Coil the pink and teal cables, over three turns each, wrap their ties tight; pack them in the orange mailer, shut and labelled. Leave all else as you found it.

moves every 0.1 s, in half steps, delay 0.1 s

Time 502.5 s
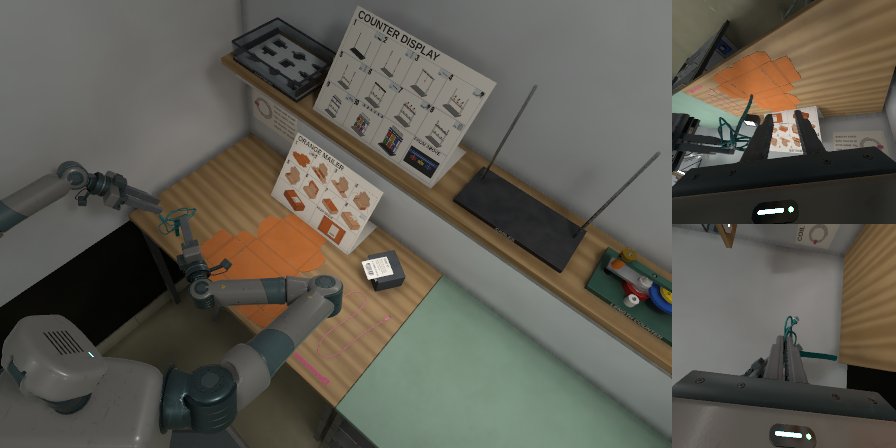C555 R413788448462500592500600500005e523784385 L389805467575564518460521589040e285765394

L544506413540486438500e439626396
L550494408535490445500e464612411
L556482409524494453500e482584435
L558476412513496462500e494558459
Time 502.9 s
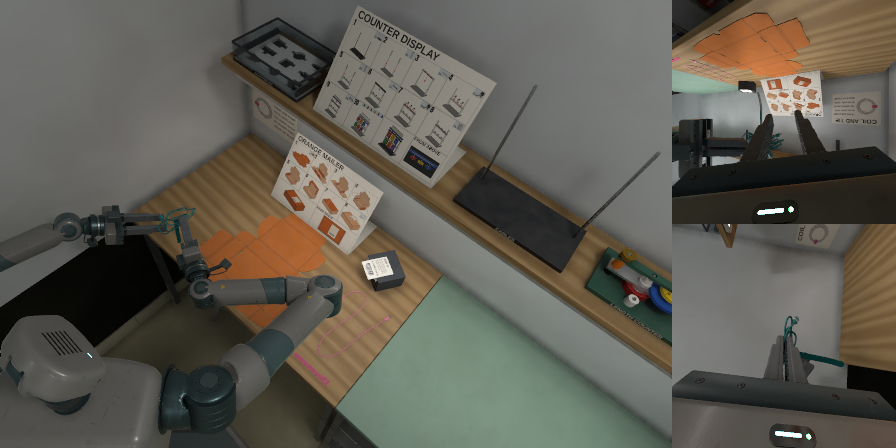C555 R413788448462500592500600500005e523784385 L396806453589528535459515590040e271786376

L544476436506498475500e501530482
L526484462e504518492
Le506510498
L505496494
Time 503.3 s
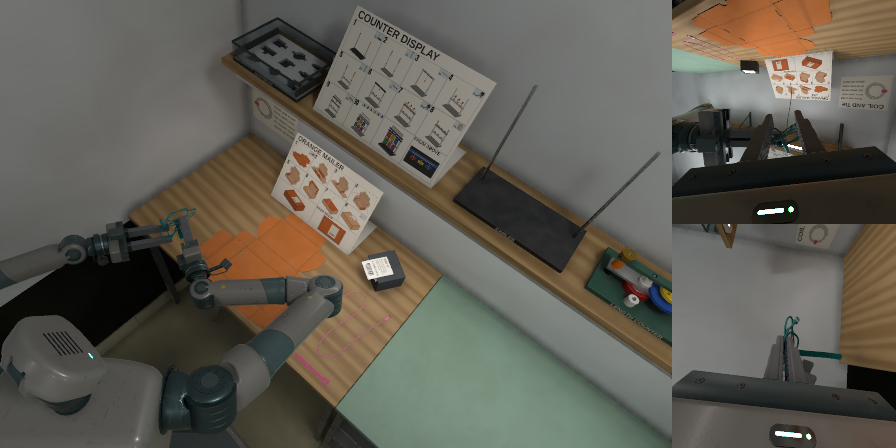C555 R413788448462500593500600500005e523784385 L402803444591514538460517590040e270792371

hold
hold
hold
L505496496
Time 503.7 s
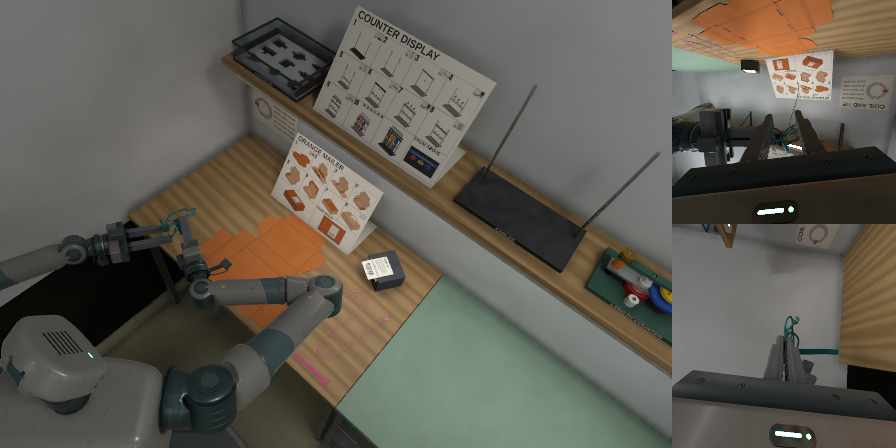C555 R413788448462500592500600500005e523784385 L402803443592514538460517590040e270793370

hold
R503498498 L505496496
hold
hold
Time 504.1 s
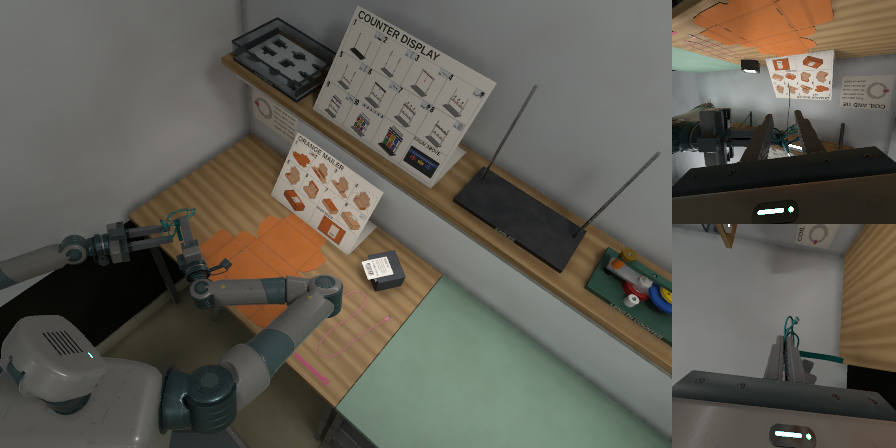C555 R413788448462500593500600500005e523784385 L403803443592514537460517590040e270793371

R500498497
hold
hold
hold
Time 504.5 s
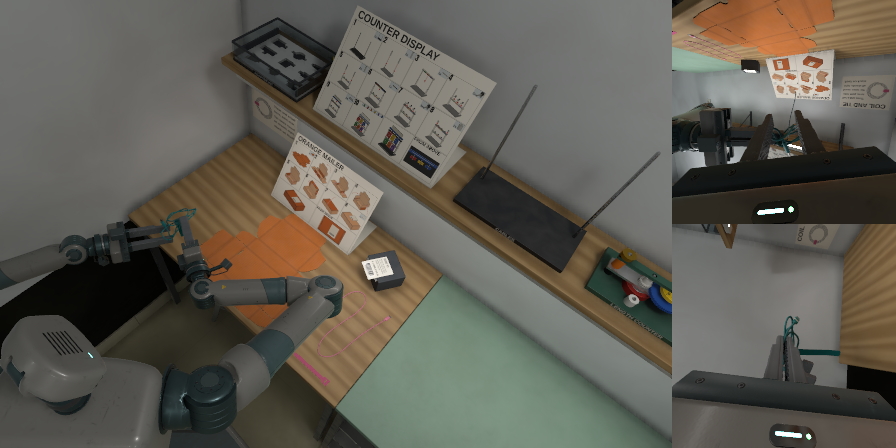C555 R413788448462500592500600500005e524784384 L403803443592514537460517590040e270793371

hold
hold
hold
hold
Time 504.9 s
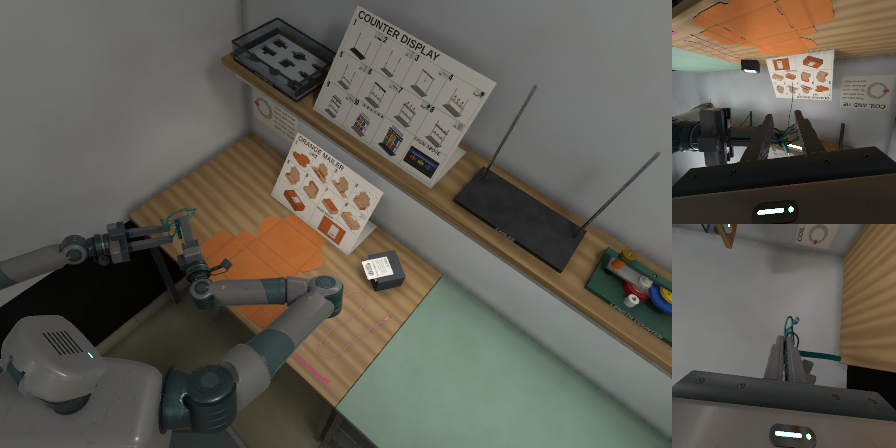C555 R413788448462500593500600500005e524784385 L403803443592514537460517590040e270793371

hold
hold
hold
hold
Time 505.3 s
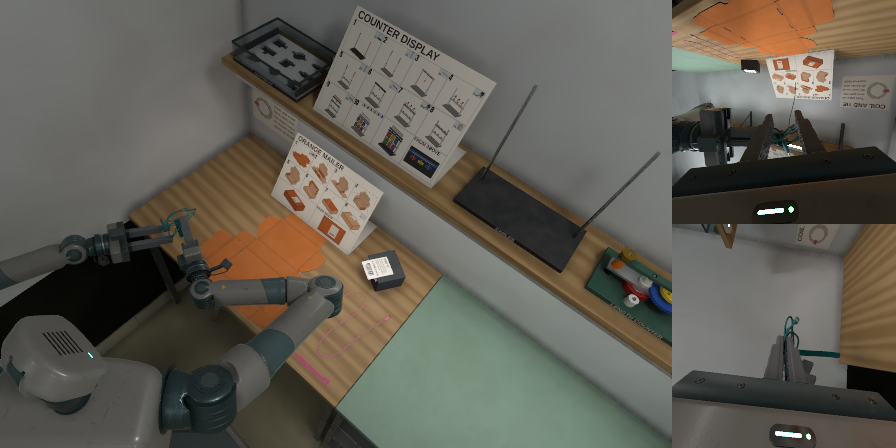C555 R413788448462500593500600500005e524784385 L403803443592514537460517590040e270793371

hold
hold
hold
hold
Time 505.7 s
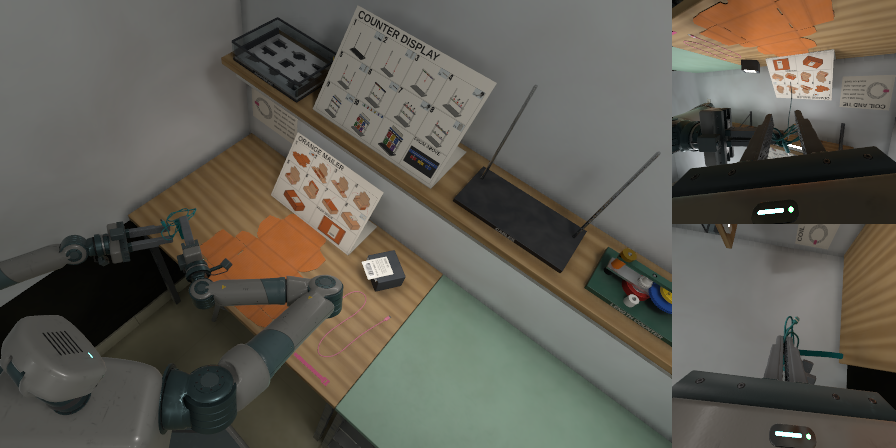C555 R413788448462500592500600500005e524784385 L403803443592514537460517590040e270793371

hold
hold
hold
hold
